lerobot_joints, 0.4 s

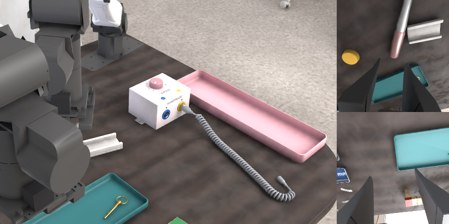R joints 0 27 72 83 88 3, 399 -294 117, -4 3 -100, 6 100 3, 75. L joints 57 50 42 85 90 7, 292 -72 84, 4 -5 -100, 77 64 0, 43. Camera 838 -577 635, -46 68 -57, 80 59 7
{"right_j1.pos": -0.3, "right_j2.pos": 27.3, "right_j3.pos": 72.0, "right_j4.pos": 83.0, "right_j5.pos": 88.2, "right_j6.pos": 3.3, "right_grip.pos": 100, "left_j1.pos": 57.4, "left_j2.pos": 49.7, "left_j3.pos": 41.6, "left_j4.pos": 85.2, "left_j5.pos": 90.4, "left_j6.pos": 7.5, "left_grip.pos": 58}

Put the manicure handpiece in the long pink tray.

{"right_j1.pos": -0.3, "right_j2.pos": 27.3, "right_j3.pos": 72.0, "right_j4.pos": 83.0, "right_j5.pos": 88.2, "right_j6.pos": 3.3, "right_grip.pos": 100, "left_j1.pos": 57.2, "left_j2.pos": 50.5, "left_j3.pos": 48.3, "left_j4.pos": 80.6, "left_j5.pos": 90.6, "left_j6.pos": 7.7, "left_grip.pos": 54}
